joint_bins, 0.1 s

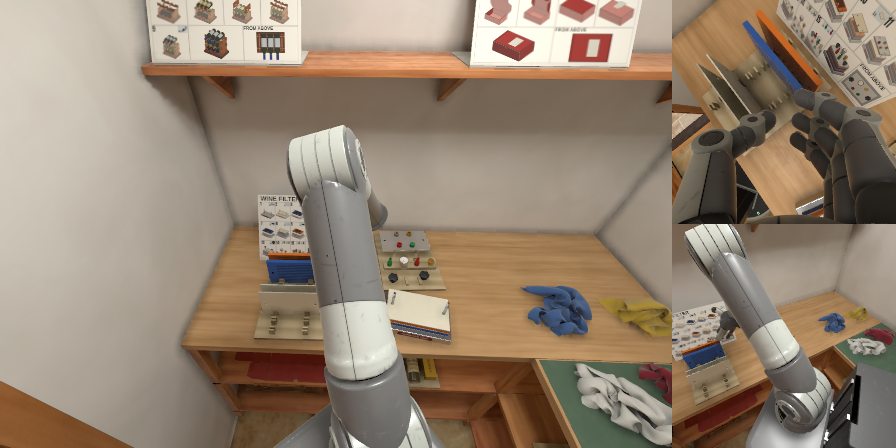R joints 15 39 -28 110 59 54 -31, 592 -252 1116, 46 23 -86, 23 -96 -14, 18, tips 0 -22 176, 30 20 178, 0 20 178, -30 19 178. Torso joints 976. Base. Head -35 41. Camera 10 108 1853, 62 -43 -66, -57 -82 0

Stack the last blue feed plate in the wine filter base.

116 135 126 112 107 128 137 30 128 128 128 128 128 128 128 128 128 128 128 128 128 128 128 128 128 128
